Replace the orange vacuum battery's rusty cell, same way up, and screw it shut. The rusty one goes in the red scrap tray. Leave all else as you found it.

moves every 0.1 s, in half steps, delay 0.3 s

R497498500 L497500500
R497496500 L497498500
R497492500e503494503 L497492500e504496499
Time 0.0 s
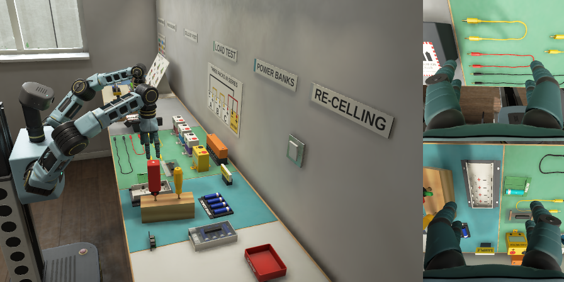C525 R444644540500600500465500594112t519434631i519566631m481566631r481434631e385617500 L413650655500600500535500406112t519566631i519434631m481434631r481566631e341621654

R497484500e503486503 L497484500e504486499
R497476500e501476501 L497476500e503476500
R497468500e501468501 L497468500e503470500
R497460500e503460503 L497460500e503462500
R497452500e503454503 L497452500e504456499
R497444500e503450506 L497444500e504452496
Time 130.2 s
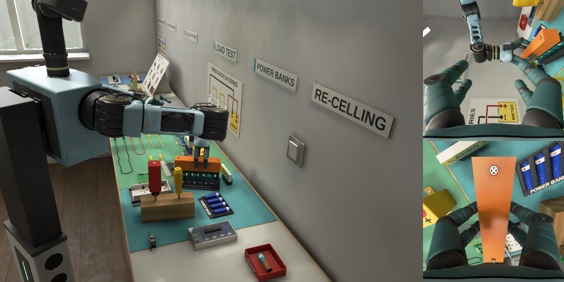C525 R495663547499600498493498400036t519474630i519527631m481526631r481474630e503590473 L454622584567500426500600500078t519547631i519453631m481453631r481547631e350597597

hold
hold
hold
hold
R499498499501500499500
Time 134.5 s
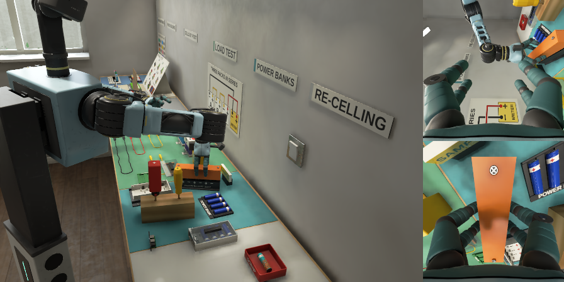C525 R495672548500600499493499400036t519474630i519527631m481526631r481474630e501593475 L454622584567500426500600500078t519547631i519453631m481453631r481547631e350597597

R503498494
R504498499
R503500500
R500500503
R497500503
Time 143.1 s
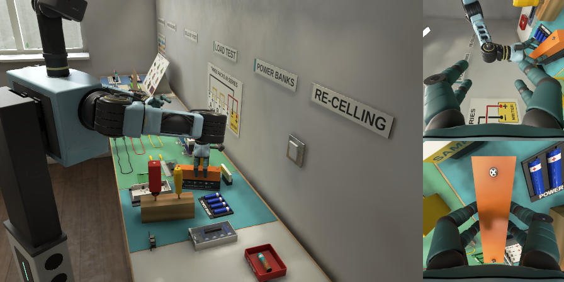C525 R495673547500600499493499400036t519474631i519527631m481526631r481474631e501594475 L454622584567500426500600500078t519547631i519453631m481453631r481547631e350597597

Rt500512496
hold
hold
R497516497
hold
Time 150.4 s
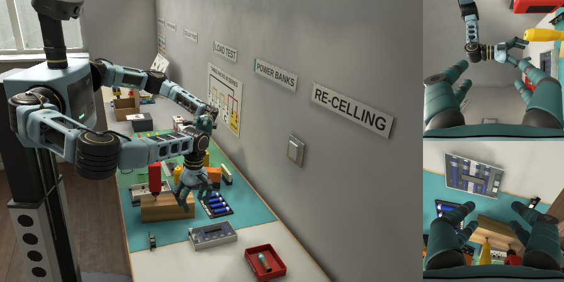C525 R489656468499600500417499444056t519464631i519536631m481536631r481464631e437587416 L493622523483500401500600500078t519547631i519453631m481453631r481547631e437597613

hold
hold
L487496493506500480500t500498500i500502500m500502500r500498500
L479494487512502458500t500495500i500504500m500505500r500496500
L468492481521506435500i500504500
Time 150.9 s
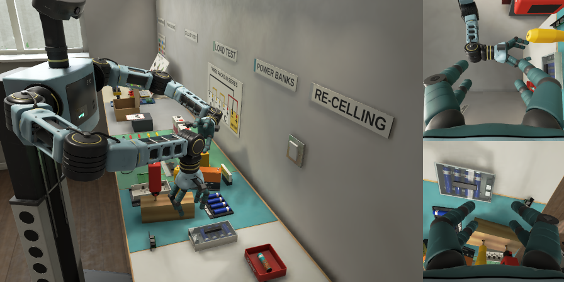C525 R487656464499600500415499448056t519464631i519536631m481536631r481464631e431587414 L494622519478500402500600500078t519547631i519453631m481453631r481547631e444597611

L461492477527512421500t500496500i500504500m500504500r500496500
L457490475528518414500t500497500i500505500m500505500r500495500
L457490472528524411500t500487499i500520498m500520498r500480498
L457490472528528414500t500495500i500507500m500507500r500493500
L457490472531534417500t500502500i500498500m500497500r500503500
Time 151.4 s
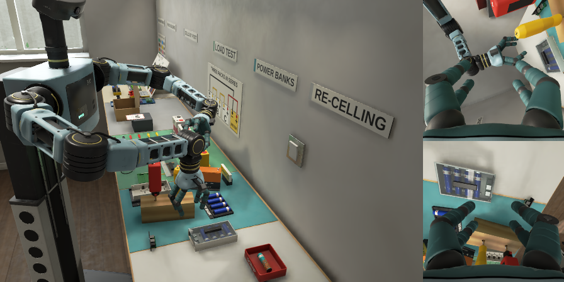C525 R487656464499600500415499448056t519464631i519536631m481536631r481464631e431587414 L488622515478521405540591511069t519542631i519457631m481458631r481543631e443592615

L457490472531540420500
L457490472531544423500m500492500
L458490471531550425500e520436466
L458492471532554430500
L458492471534558434500
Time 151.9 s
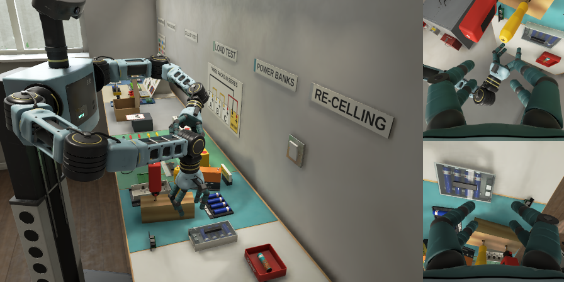C525 R487657464499600500415499448056t519464631i519536631m481536631r481464631e431587414 L479621509482555418589544509063t519540631i519461631m481462631r481539631e443580616

L457492472535562438500
L455492471536566443500
L457492470538570447500
L457492470539572454500
L457492470539574460500
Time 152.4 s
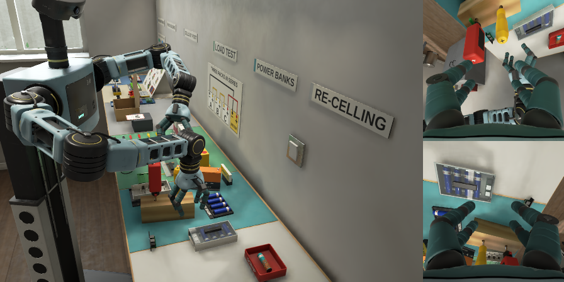C525 R487657464499600500415499448056t519464631i519536631m481536631r481464631e431587414 L470620503487581443596495471065t519541631i519460631m481459631r481541631e448567607

L458492471539578465500
L457494472540578469500e504462398
L457496472540578475500
L459504475537572481500
L471522481528552489500
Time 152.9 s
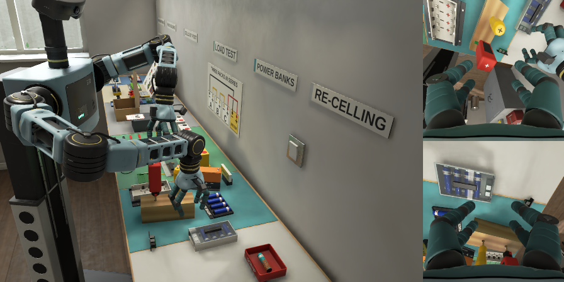C525 R487657464499600500415499448056t519464631i519536631m481536631r481464631e431587414 L461619497494597476559484421065t519541631i519460631m481459631r481541631e452556588

L482538490517530495500
L493534498
L497518503501504499500
hold
L497500503
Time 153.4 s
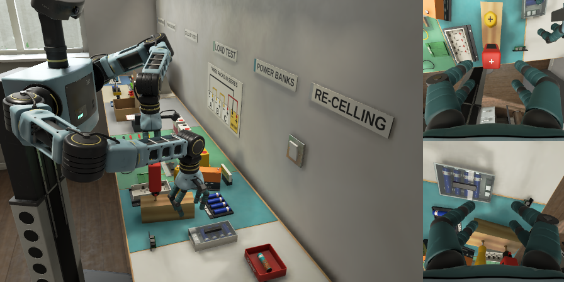C525 R487657464499600500415499448056t519464631i519536631m481536631r481464631e431587414 L455623493500600500519500402065t519541631i519459631m481459631r481541631e451553569

hold
L497504503
L498528507
L500556511500496500500
L500582511
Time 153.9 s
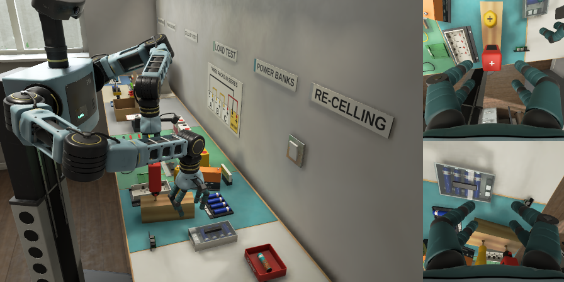C525 R487657464499600500415499448056t519464631i519536631m481536631r481464631e431587414 L455624493500600500518500402065t519541631i519459631m481459631r481541631e452553568

L498594507
L499594504
L497586503499500499500
L497568503
L497548503
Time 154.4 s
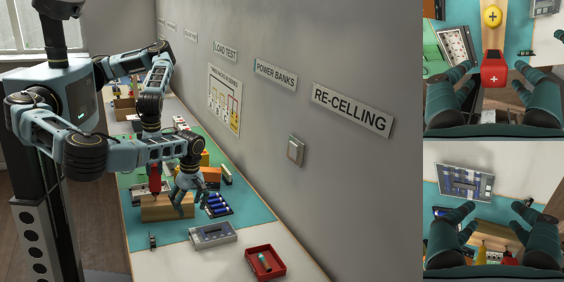C525 R487657464499600500415499448056t519464631i519536631m481536631r481464631e431587414 L455640494500600501520501402065t519541631i519459631m481459631r481541631e453559567

L497526503
hold
hold
hold
Lt500495500i500505500m500505500r500495500
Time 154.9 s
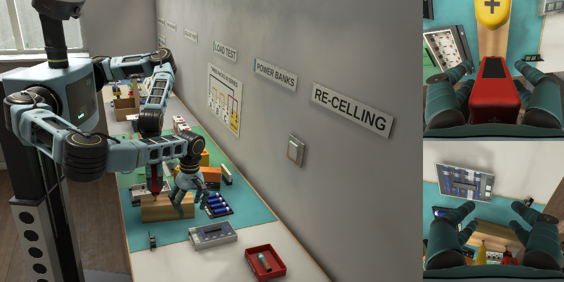C525 R487657464499600500415499448056t519464631i519536631m481536631r481464631e431587414 L455652494500600500520500402065t519541631i519459631m481459631r481541631e455566565

hold
Lt500495500m500505500
Lt500495500i500505500m500505500r500495500
Lt500495500i500505500m500505500r500495500
Lt500495500i500505500m500505500r500495500
Lt500495500i500505500m500505500r500495500
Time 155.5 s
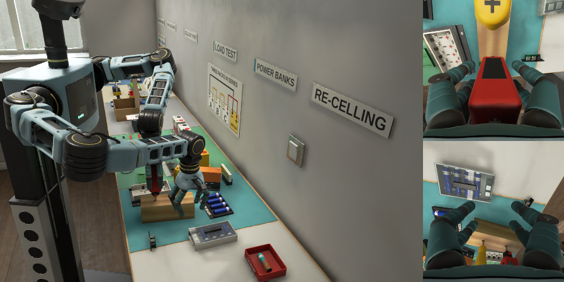C525 R487657464499600500415499448056t519464631i519536631m481536631r481464631e431587414 L455652494500600500520500402056t519536631i519464631m481464631r481537631e455566565

Lt500495500i500505500m500505500r500495500
Lt500495500i500505500m500505500r500495500
Lt500495500i500506500m500505500r500495500
Lt500498500i500501500m500505500r500495500
Lt500500499m500499500r500494500
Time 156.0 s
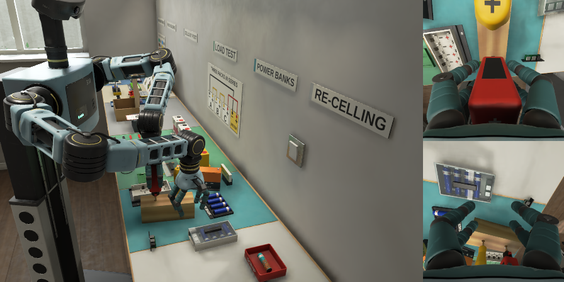C525 R487657464499600500415499448056t519464631i519536631m481536631r481464631e431587414 L455652494500600500520500402042t519528631i519470631m481470631r481530631e455566565

Lt500492498i500512497m500510498r500490497
Lt500479493i500532488m500530489r500471489
Lt500468486i500547474m500546475r500457475
Lt500466484i500550469m500549470r500454471
Lt499472488i500543477m500541478r500461479
Lt499476491i500538482m500535484r500467485
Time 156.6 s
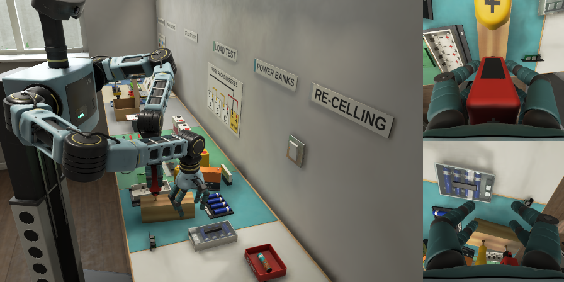C525 R487657464499600500415499448056t519464631i519536631m481536631r481464631e431587414 L455652495500600500520500402036t519525631i519473631m481474631r481524631e455566565

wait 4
L500498503
hold
hold
Rt500492500i500508500m500508500r500492500 L500484503t500475490i500540480m500537481r500465482
L500466503t500472487i500544475m500541477r500461478
L497444503t499469485i500548471m500545473r500457474e494468511
Ri500504500r500496500 L497430503t499467484i500549469m500546471r500456472e493462513
L497420503e491460514
